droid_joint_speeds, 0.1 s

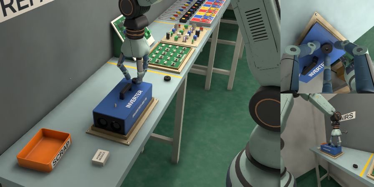R joints 15 8 108 3 53 153, 406 -113 105, -1 0 -100, -98 -18 1, 37, tips 0 -27 147, 23 13 147, -23 13 146. Torso joints 148. Base. Camera 48 700 613, 33 -77 -54, -92 -39 0

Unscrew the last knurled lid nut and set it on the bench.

[0.00, -0.02, 0.04, 0.00, -0.02, 0.00, 0.74, 0.000, 0.000, 0.000, 0.000, 0.000, 0.000, 0.000, 0.000, 0.000, 0.000, 0.000, 0.000, 0.00]
